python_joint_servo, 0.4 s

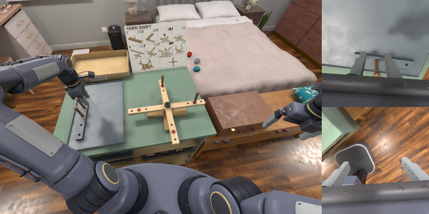R joints -17 -12 -38 106 -27 77 1, 287 -419 253, 0 0 -100, -30 -95 0, 110. L joints 40 24 20 89 -28 64 -81, 445 429 143, 1 -2 -100, -95 -32 0, 38. Torso joints 490. Base. Camera 44 6 693, 57 5 -82, 8 -100 0
right.servo_j([-0.293, -0.210, -0.656, 1.851, -0.466, 1.348, 0.020])
right.gripper.move(0.110)
left.servo_j([0.693, 0.413, 0.357, 1.551, -0.497, 1.117, -1.421])
left.gripper.move(0.038)
torso.move(0.490)
base.move(0.000, 0.000, 0.000)

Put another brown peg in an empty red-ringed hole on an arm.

left.servo_j([0.820, 0.395, 0.324, 1.519, -0.473, 1.105, -1.595])
